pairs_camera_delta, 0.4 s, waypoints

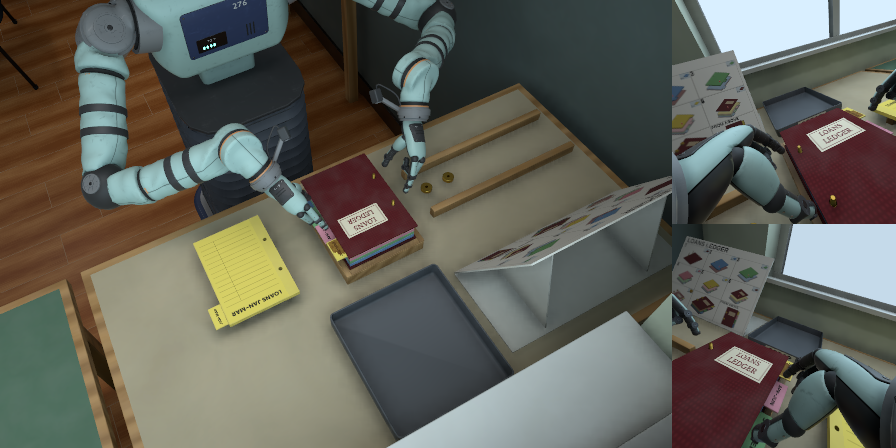R -41 -25 1135, 49 29 82, 45 73 -52, 45, tips 13 0 105, 13 79 105, 5 36 62. L 124 -100 1178, -40 70 60, -48 -71 51, 46, tips 13 1 105, 13 -79 106, 5 -37 62. Base. Camera 1809, -5 -56 -83

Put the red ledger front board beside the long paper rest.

R: position x=+7 y=+13 z=+20 rotation rx=+0.2 ry=+0.5 rz=+0.2 grip=+1 thumb thumb_x=+0 thumb_y=+0 thumb_z=+0 index index_x=+0 index_y=+0 index_z=+0 middle middle_x=-1 middle_y=+0 middle_z=+0 | L: position x=-3 y=+15 z=+18 rotation rx=+0.6 ry=+0.4 rz=+0.5 grip=-1 thumb thumb_x=+0 thumb_y=-1 thumb_z=+0 index index_x=+0 index_y=+1 index_z=+0 middle middle_x=+0 middle_y=+0 middle_z=+0 | base forward=+0 left=+0 turn_left=+0.0
